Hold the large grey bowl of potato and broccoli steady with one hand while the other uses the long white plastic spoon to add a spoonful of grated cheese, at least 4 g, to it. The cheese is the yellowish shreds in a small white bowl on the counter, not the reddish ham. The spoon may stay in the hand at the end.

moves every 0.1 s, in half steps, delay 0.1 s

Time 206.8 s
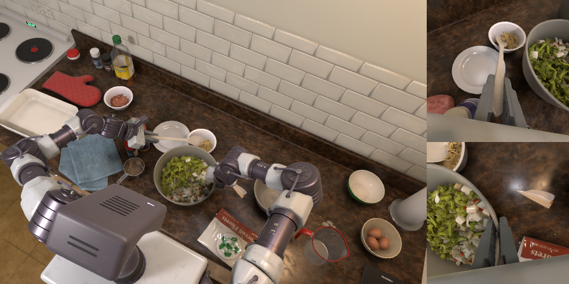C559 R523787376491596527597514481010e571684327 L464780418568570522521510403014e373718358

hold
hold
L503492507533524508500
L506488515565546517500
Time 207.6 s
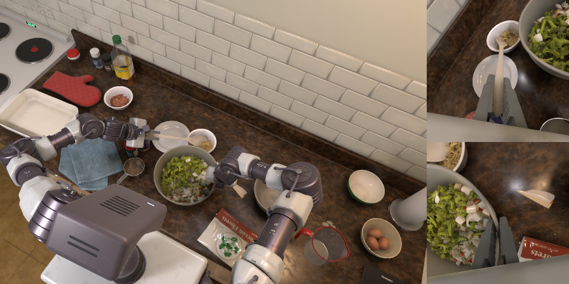C559 R523787376491596527597514481010e571684327 L466778421568565534484558420014e371716357

L503506475422454481500
L504506473424456481500
L504498483479488495500
L505492496541528512500e490492497
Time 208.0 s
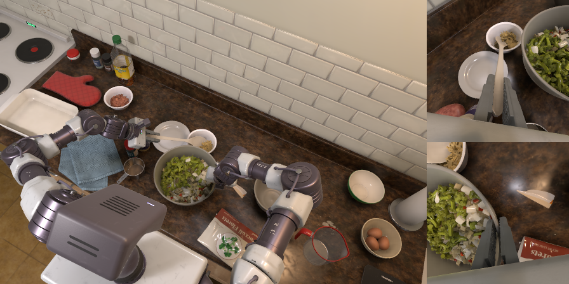C559 R523787376491596527597514481010e571684327 L466779417567571522514517402014e374717359

L505486502577550521500e482488492
L505484502577550521500
L502492493523516508500
L498502484457474493500
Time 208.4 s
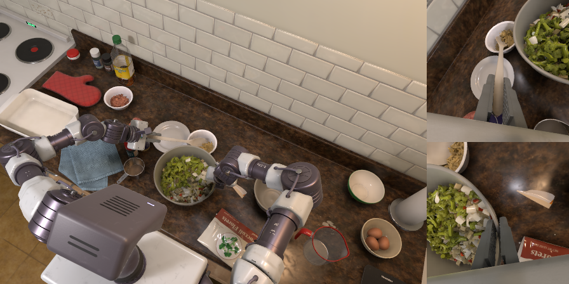C559 R523787376491596527597514481010e571684327 L467777418566567534484556419014e370716357

L498506477419450485500
L502504473409444482500
L505498470411442481500
L509490473423450485500
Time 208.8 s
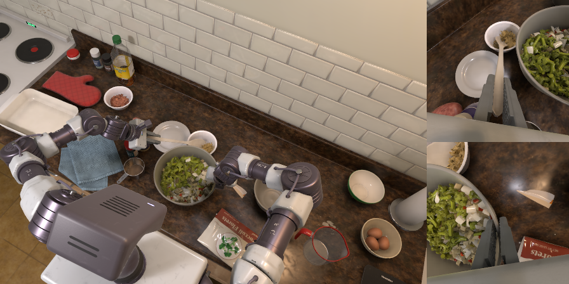C559 R523787376491596527597514481010e571684327 L467778414565573519519509402014e375717360

L509488484471484498500
L506488498523518510500
L504490505553540516500
L503492507560544515500
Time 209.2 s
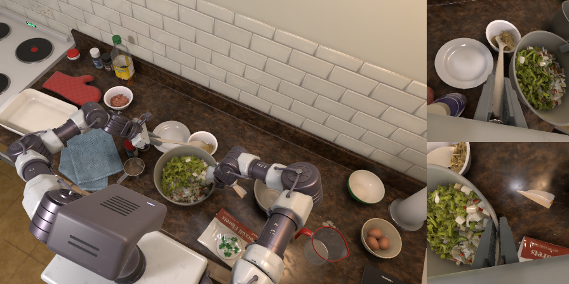C559 R523787376491596527597514481010e571684327 L468776412564576515524499403014e375716362

L502492510564546516500
L500494506555540515500
L499500496512508502500
L496508484461472488500
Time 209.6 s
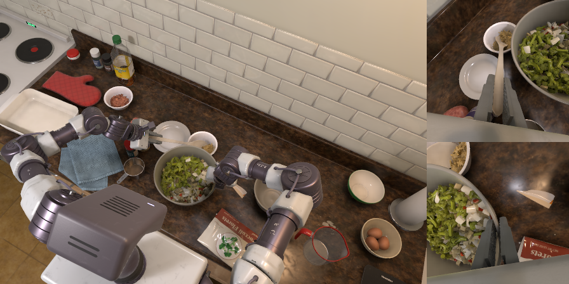C559 R523787376491596527597514481010e571684327 L468775414562574526496537407014e373715360

L498510479437456482500
L500508478433454481500
L504504477429452478500
L506500476426452475500
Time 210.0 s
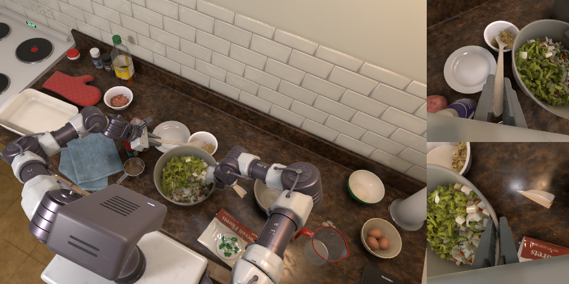C559 R523787376491596527597514481010e571684327 L468777411565574517523502403014e374717360

L508498477430454476500
L508498477437460477500
L507498484462474485500
L502496493486490492500
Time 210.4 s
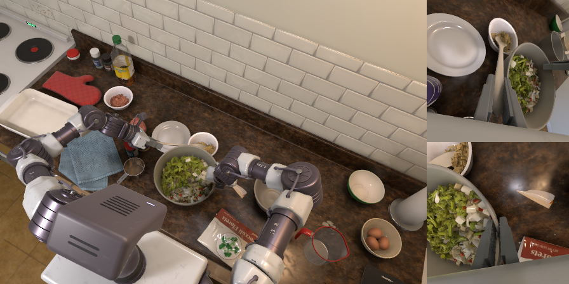C559 R523787376491596527597514481010e571684327 L469778407574567503549448430014e376721359

hold
hold
hold
hold
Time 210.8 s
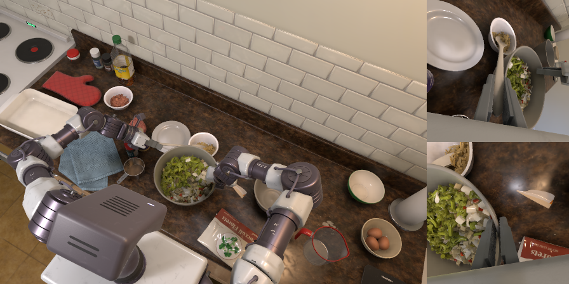C559 R523787376491596527597514481010e571684327 L469778407575566503550446432014e376721358

hold
hold
hold
hold
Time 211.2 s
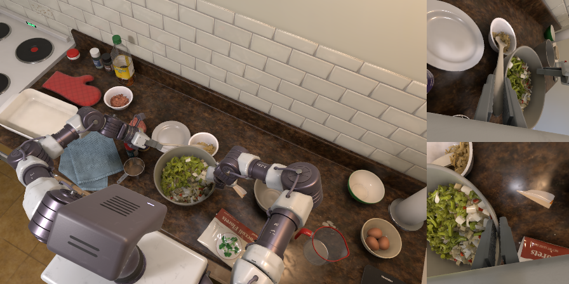C559 R523787376491596527597514481010e571684327 L469778407575566503550446432014e376721358

hold
hold
hold
hold
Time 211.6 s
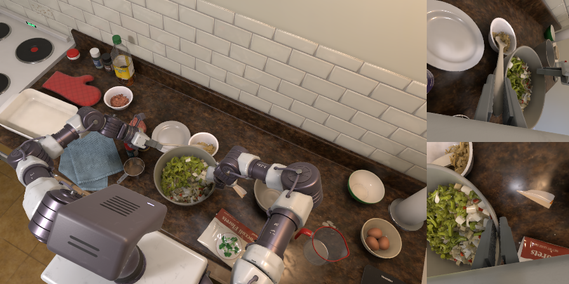C559 R523787376491596527597514481010e571684327 L469778407575566503550446432014e376721358

hold
hold
hold
hold
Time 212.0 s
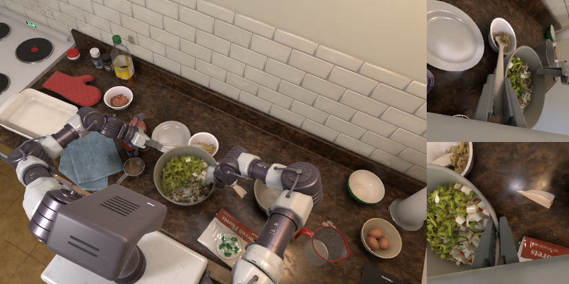C559 R523787376491596527597514481010e571684327 L469778407575566503550446432014e376721358

hold
hold
hold
hold
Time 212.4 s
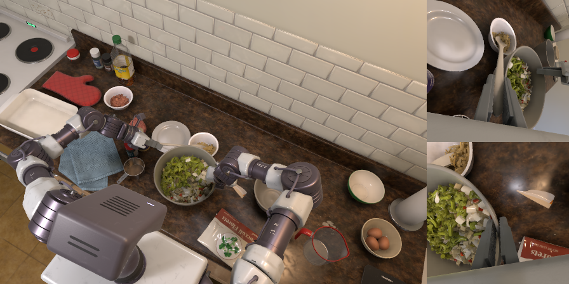C559 R523787376491596527597514481010e571684327 L469778407575566503550446432014e376721358

hold
hold
hold
hold
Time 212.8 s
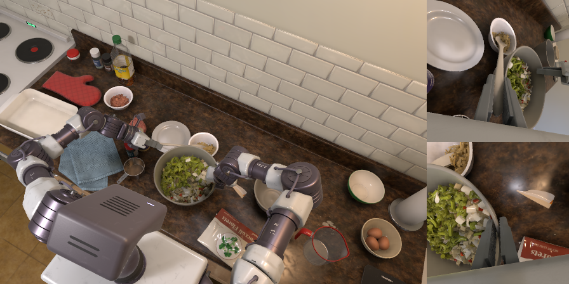C559 R523787376491596527597514481010e571684327 L469778407575566503550446432014e376721358

hold
hold
hold
hold
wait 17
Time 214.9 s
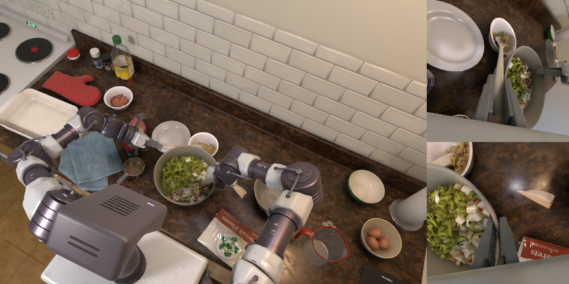C559 R523787376491596527597514481010e571684327 L469778407575566503550446432014e376721358

hold
hold
hold
hold
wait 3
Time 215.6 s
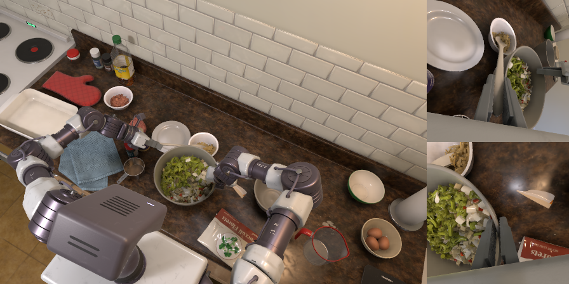C559 R523787376491596527597514481010e571684327 L469778407575566503550446432014e376721358

hold
hold
hold
hold
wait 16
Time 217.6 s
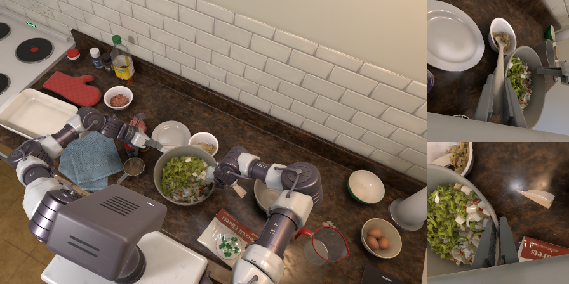C559 R523787376491596527597514481010e571684327 L469778407575566503550446432014e376721358

hold
hold
hold
hold
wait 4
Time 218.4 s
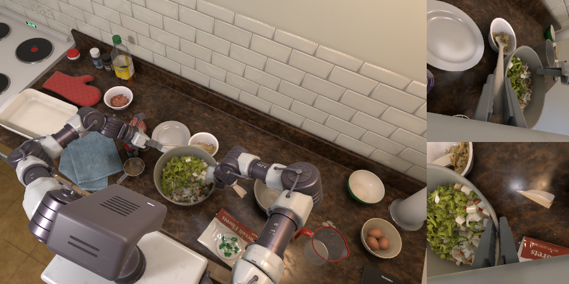C559 R523787376491596527597514481010e571684327 L469778407575566503550446432014e376721358

hold
hold
hold
hold
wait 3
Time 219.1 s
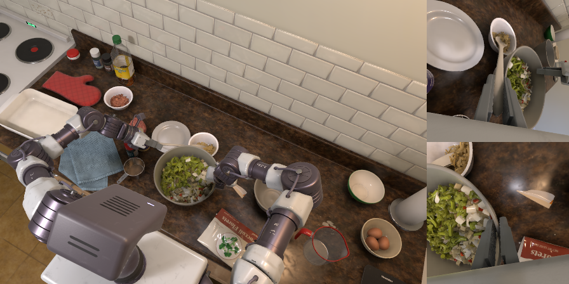C559 R523787376491596527597514481010e571684327 L469778407575566503550446432014e376721358

hold
hold
hold
hold
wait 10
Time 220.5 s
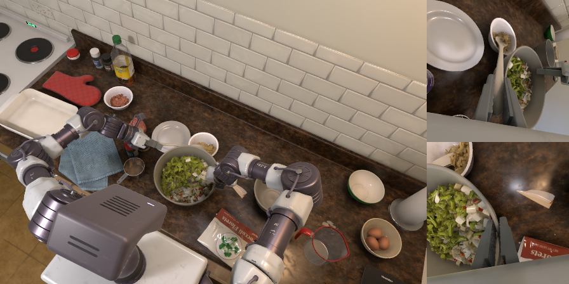C559 R523787376491596527597514481010e571684327 L469778407575566503550446432014e376721358

hold
hold
hold
hold
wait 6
